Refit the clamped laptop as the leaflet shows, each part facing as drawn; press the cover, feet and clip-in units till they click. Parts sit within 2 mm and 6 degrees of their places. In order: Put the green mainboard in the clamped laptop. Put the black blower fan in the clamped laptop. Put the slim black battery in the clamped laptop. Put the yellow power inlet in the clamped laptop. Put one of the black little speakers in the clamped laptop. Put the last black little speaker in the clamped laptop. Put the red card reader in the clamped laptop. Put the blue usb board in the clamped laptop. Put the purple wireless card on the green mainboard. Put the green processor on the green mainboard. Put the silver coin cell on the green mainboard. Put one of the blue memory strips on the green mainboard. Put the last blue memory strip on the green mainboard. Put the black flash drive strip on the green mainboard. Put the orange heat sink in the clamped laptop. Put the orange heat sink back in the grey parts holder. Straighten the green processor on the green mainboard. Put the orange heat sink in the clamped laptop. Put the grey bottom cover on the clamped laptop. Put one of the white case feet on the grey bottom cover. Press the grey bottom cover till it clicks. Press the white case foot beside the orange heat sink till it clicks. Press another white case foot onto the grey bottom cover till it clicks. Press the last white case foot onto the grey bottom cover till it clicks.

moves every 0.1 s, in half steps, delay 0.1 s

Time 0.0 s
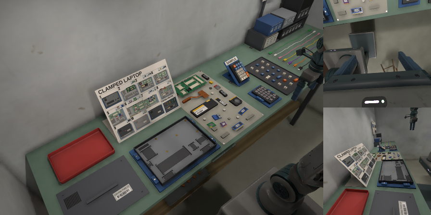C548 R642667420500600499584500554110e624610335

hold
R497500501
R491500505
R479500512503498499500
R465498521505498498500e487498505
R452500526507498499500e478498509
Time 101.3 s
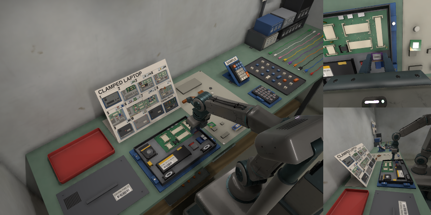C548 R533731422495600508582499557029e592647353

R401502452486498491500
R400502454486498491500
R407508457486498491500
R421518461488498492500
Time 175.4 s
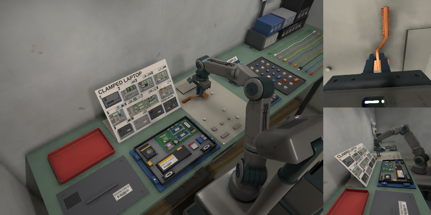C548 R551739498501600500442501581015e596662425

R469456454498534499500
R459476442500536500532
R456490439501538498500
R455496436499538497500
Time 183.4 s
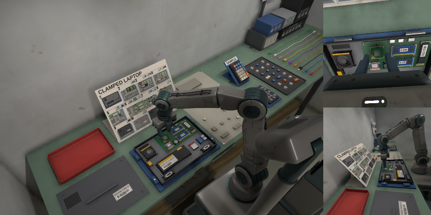C548 R498730420501600500581499559042e576648390

hold
R509498513500494500500
R520494528500488500500
R530494544500478500500
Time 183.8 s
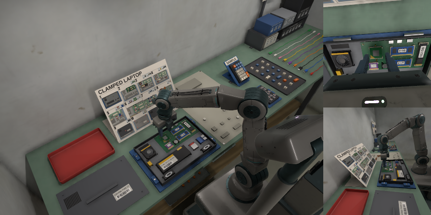C548 R499730422501600500579499562042e577648391

R536496553500470500500
R542498560500464500500
R545498564500462500475
R545500564502464501500
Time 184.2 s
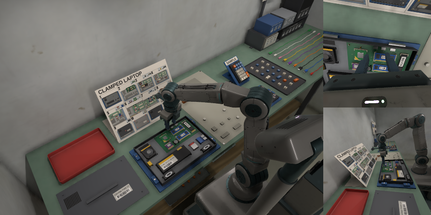C548 R507729433501600500563500578042e580648391

R545500564502464501500
R545500564500462500500
R545500564500462500500e514506527
R545500564500462500500
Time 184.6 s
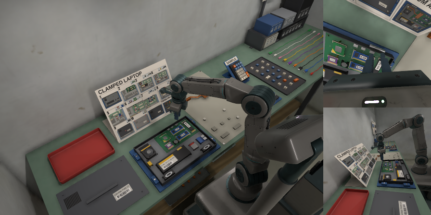C548 R516729447500600500539500592017e582648394

R545500564501464498500
R543500563501464498500
R545500564502462501500
R545500564502462501500
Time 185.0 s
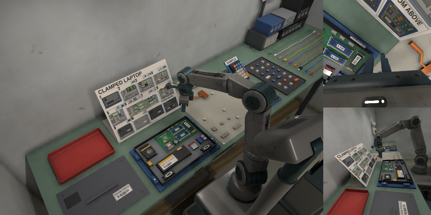C548 R525729460501600500513500599017e585650400

R545500564500462500500
R545500564500464500500
R545500564500464500500
R545500564501462498500
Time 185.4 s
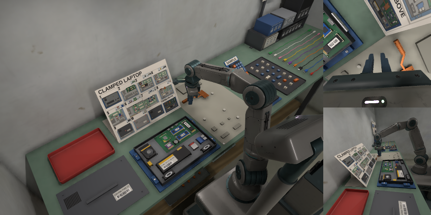C548 R535729474500600500485500599017e588652406

R545500564503462499500
R545502562502464501500
R544506561500464500500
R542512560500464500500
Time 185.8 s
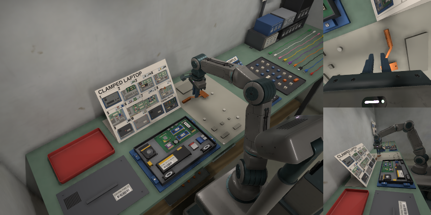C548 R544729487500600500459500591017e591655414

R538520554500468500500
R528526538501478498500
R515530523
R506520510
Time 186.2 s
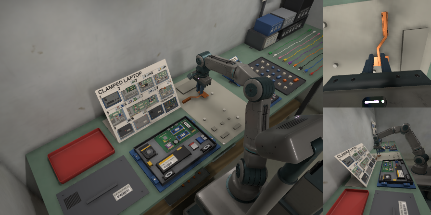C548 R551734497501600499441501581017e595660423

R503508504502500501500
hold
hold
R498510499
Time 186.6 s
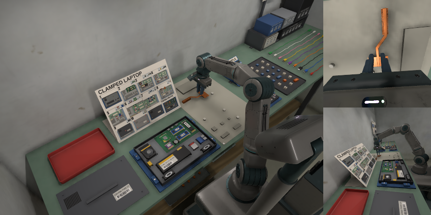C548 R552736498501600500441500581017e595661424

R498522499
R497530501
R499532502
R500528500
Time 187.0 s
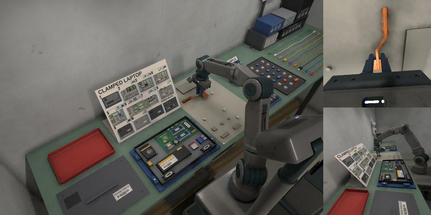C548 R551741498501600500441500581017e595661425

R500520500
R501510498
R500504500
R500500500
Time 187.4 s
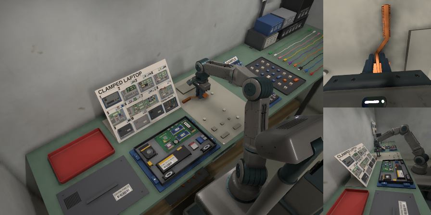C548 R551744498501600500441500581017e595662426

R500500500500498500483
hold
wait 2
R500496500
R500486500
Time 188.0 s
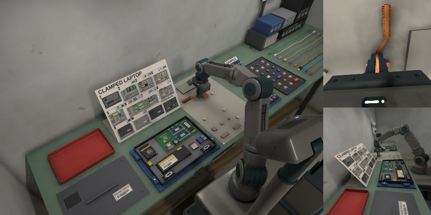C548 R551744498501600500440500580008e595662426

R498470499e506498496
R496450494
R492436485
R470442461
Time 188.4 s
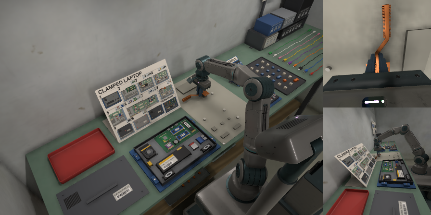C548 R551738498501600500440500580008e596661424

R453458437
R443478421
R439492415
R436498413
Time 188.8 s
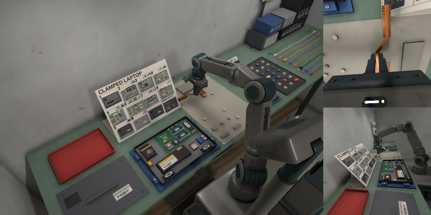C548 R543729486501600501440500580008e593656415

R438498412
R438500412
R437500414
R438500412
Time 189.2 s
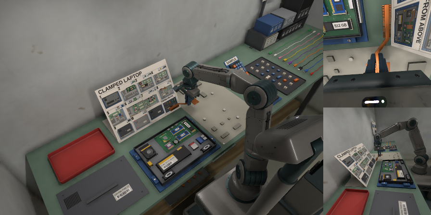C548 R529729467501600501440500580008e588651405

R438498412
R437498414
R436500413
R438500412
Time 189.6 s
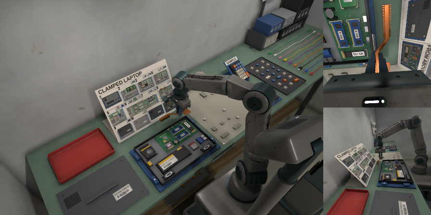C548 R516729449501600501440500580008e584649398

R438500412
R438498412
R439500415
R440506417e474506512
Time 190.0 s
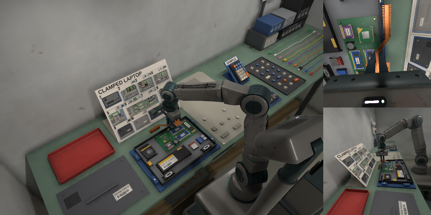C548 R503729430501600501440500580008e580649395

R447512425
R463520449
R479524470
R492518489
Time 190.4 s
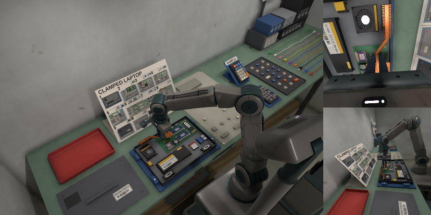C548 R492732415501600501440500580008e575650397

hold
hold
hold
R500506500
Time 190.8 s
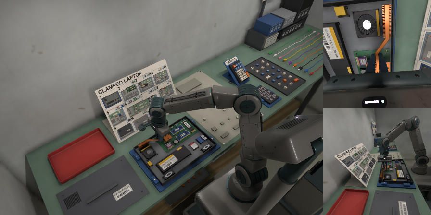C548 R491734414501600501440500580008e574651398

R499514502497500501500
R499516502
R499512502
R500508500
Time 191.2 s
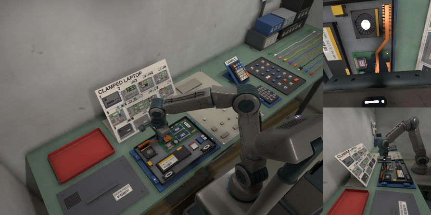C548 R491737414500600500440501580008e573651399

R500508500
R502508501
R500506500
R500506500
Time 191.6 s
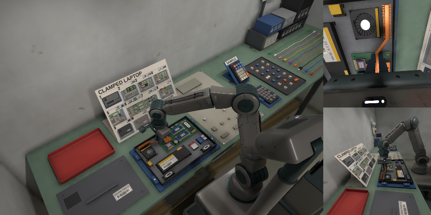C548 R491738414500600500440501580008e573652400

R500506500
hold
hold
R500500500500502500510
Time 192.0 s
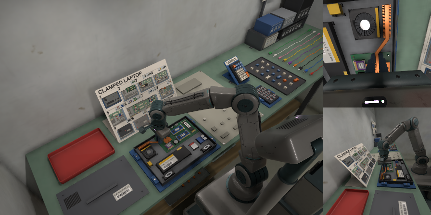C548 R491739414500600500440500580008e572652400

R500500500500502500506
R500500500500500500500
hold
R500498500
R500484500
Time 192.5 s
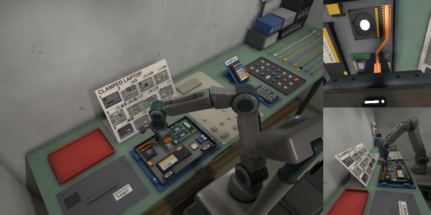C548 R491739414501600500441500581014e572652400

R500466500
R500448500
R498436499
R490442488
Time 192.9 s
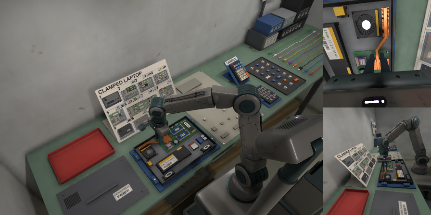C548 R491733414501600500441500581014e574651398

R481456480500500500509
R475476474
R477488478
R486498487
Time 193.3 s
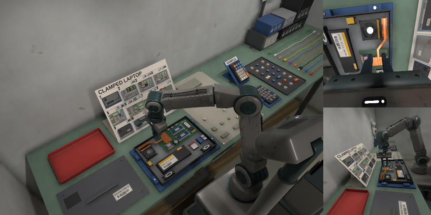C548 R487723410500600500441500581023e573651397

R495500496
hold
hold
R488502488
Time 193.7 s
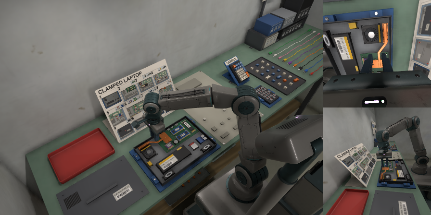C548 R485723409501600500441500581023e571651397

R473504473
R451506454
R438506441500502500500
R429508432
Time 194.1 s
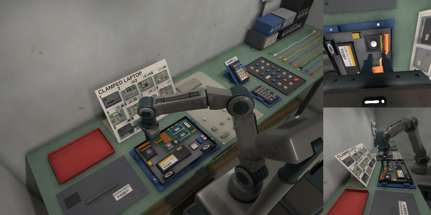C548 R478724402500600500441500581023e566653399

R426508428500502500500
R424510427
R425510426500502500500e419544494
R426510428
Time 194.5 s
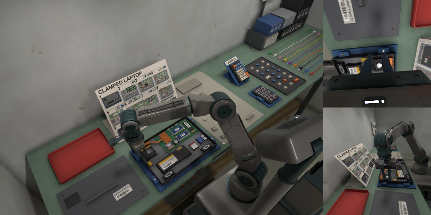C548 R462725386501600500442500581023e551660399

R424510427
R425508426499502502500
R426510428
R426512428500502500500
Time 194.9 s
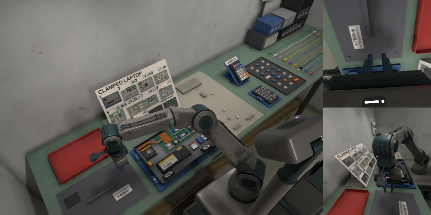C548 R446727371501600500443500582023e533671393

R426516428
R431528435500502500500
R444540446
R466542465
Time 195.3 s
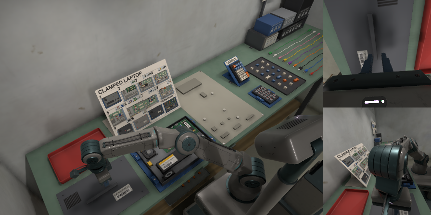C548 R431732356501600500444501583023e516686379

R485536486
R496520498
hold
hold
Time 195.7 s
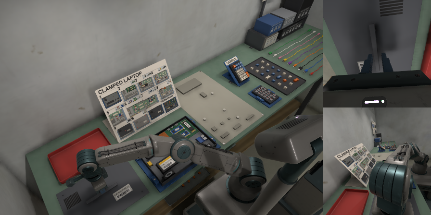C548 R428738353501600500444500583023e511693374

hold
hold
R500500500
Re500486509
Re500472513
